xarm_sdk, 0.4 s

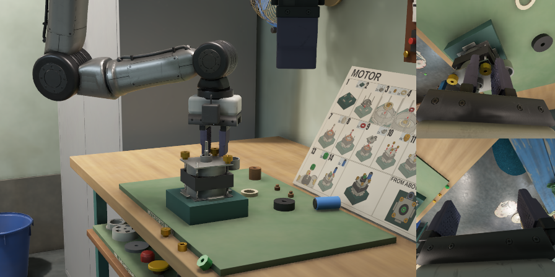R 419 -300 361, 0 0 -100, 0 -100 0, 94. L 284 238 129, 0 -1 -100, 99 -12 0, 23. Base. Camera 400 -1014 418, -10 97 -21, 99 10 0
right.set_servo_cartesian([419.4, -299.9, 360.7, 180.0, 0.0, 0.0])
right.set_gripper_position(850)
left.set_servo_cartesian([283.7, 238.3, 128.8, -179.9, 0.4, 83.0])
left.set_gripper_position(206)
base.move(0.0, 0.0, 0.0)

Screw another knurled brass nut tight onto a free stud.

right.set_servo_cartesian([419.5, -300.0, 360.7, 180.0, 0.0, 0.0])
left.set_servo_cartesian([283.8, 237.9, 128.9, -180.3, 0.1, 132.8])
